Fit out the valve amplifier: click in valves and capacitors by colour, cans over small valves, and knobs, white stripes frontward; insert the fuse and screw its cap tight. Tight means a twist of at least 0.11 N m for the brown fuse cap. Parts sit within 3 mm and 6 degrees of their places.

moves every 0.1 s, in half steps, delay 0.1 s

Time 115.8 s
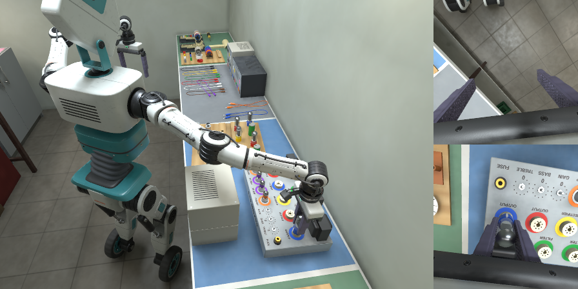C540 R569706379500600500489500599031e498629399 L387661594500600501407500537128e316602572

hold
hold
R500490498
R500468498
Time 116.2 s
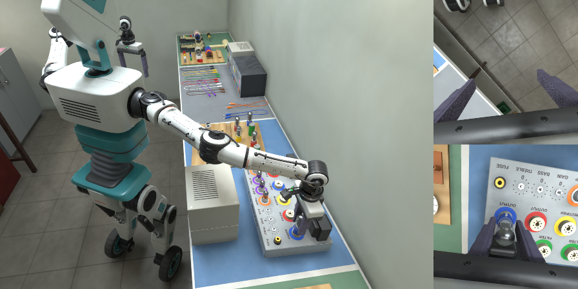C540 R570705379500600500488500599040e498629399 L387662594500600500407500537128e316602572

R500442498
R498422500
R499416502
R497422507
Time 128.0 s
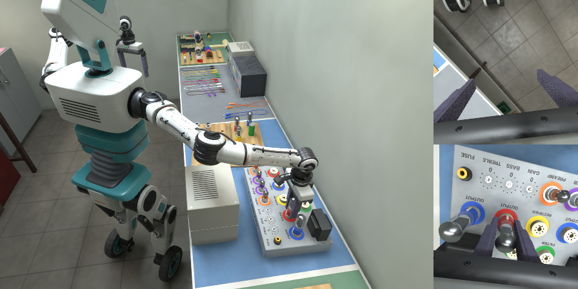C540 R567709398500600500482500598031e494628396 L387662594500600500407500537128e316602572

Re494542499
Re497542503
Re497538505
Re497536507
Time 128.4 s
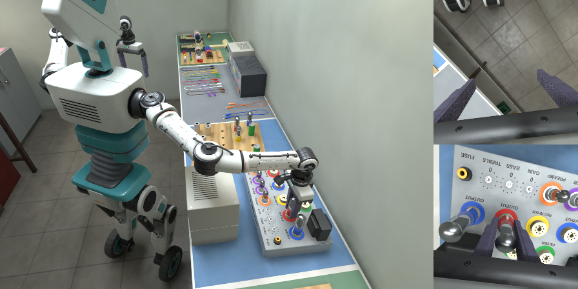C540 R567709398499600500482500598031e493638396 L387661594500600500407500537128e316602572

hold
hold
R500496500500500498510
R500496500500500500508
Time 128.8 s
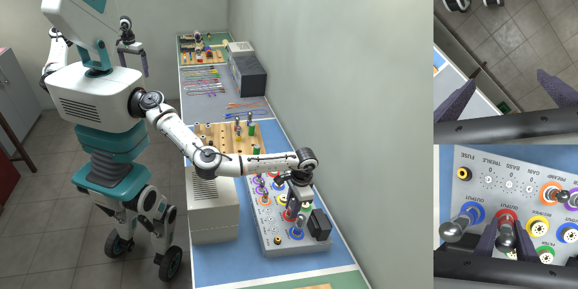C540 R567709398500600500482500598031e492642396 L387662594500600500407500537128e316602572

R500496500500500500500
hold
hold
R500488500
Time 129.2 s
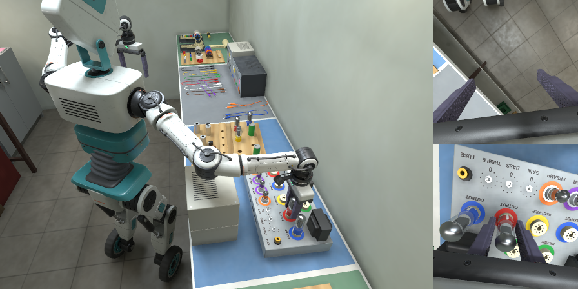C540 R567708398500600500482500598041e492642396 L387662594500600500407500537128e316602572

R500466500
R500438502
R500418500
R498412500
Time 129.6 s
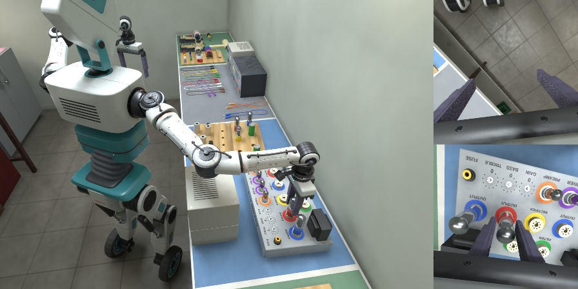C540 R568701398500600500482500598039e492639396 L387662594500600500407500537128e316602572

R499416502
R496430517e502466500
R488448536500500500503e496464493
R479466560e487462489 Le500500500
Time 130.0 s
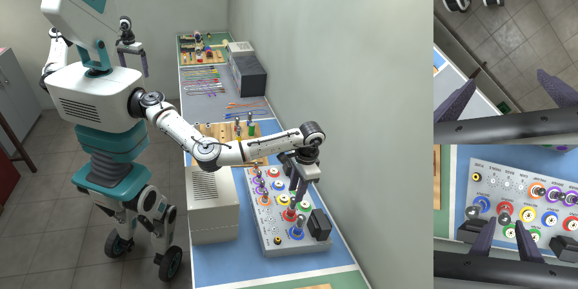C540 R567683399500600500482500598039e494632396 L387662594500600500407500537128e316602572

R473482585500500500505e489468490
R470494600e493480496
R467504604502500501506e500492500
R465506607e508500506
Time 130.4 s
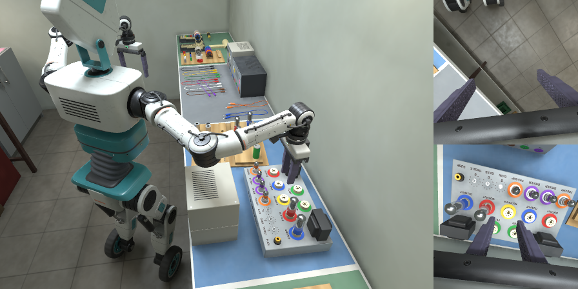C540 R562678416501600499482501598044e491626394 L387662594500600501407500537128e316602572

R466506609502498501503e517506512
R465506607
R468506608
R467508606
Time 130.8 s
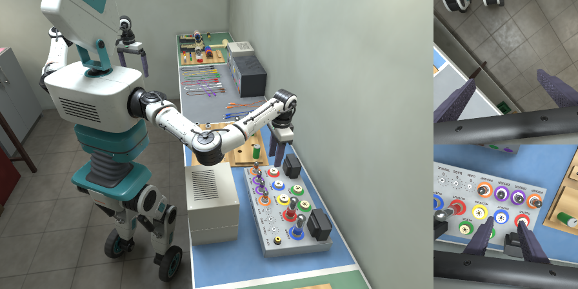C540 R554679439500600500481500598049e494626396 L387661594500600501407500537128e316602572

R465506605
R465506605
R467506606502500500503
R467506606
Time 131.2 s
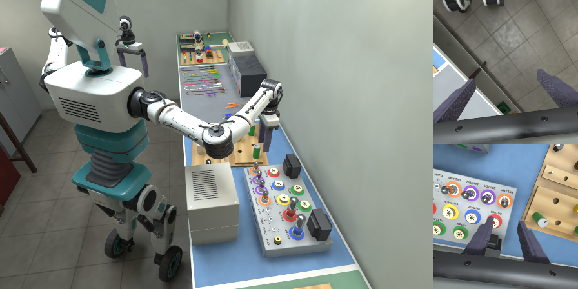C540 R546681462500600500482500598049e502626403 L387662594500600500407500537128e316602572

R467504606500498502500e545508561
R467504606
R467506606
R465506605
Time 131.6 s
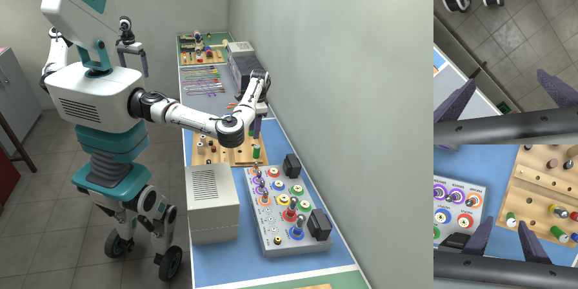C540 R539682486500600500481500598052e511627417 L387662594500600500407500537128e316603572

R465506605
R468514602
R469524598
R474536582
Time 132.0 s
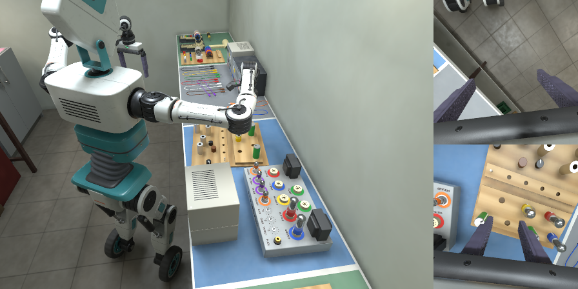C540 R532684509500600499481500598052e519627436 L387662594500600501407500537128e316602572

R481548560
R490552535
R495550515
R499534504
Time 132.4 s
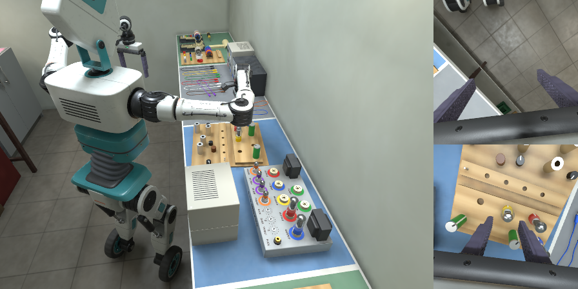C540 R527692522500600499481501598052e521630448 L387662594500600501407500537128e316602572

R500514500
hold
hold
R500516500
